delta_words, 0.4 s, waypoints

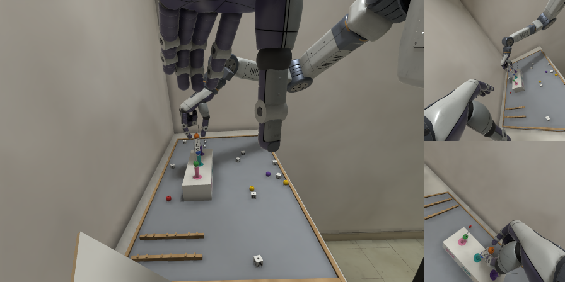R -64 232 612, 2 100 -9, -97 0 -23, 14, tips 15 27 125, 15 67 126, 7 43 69, -10 41 62, -22 40 56. L 16 45 198, -11 97 23, 39 26 -88, 96, tips 15 12 123, 21 -106 124, 4 -106 125, -13 -107 122, -28 -104 102. Base. Camera 408, -3 39 92, 100 7 0

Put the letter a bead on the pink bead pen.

R right 35 up 26 near 42 cw 1 close 1t500500500i500500500m499501505r500500503l501499503 L right 0 B500500500
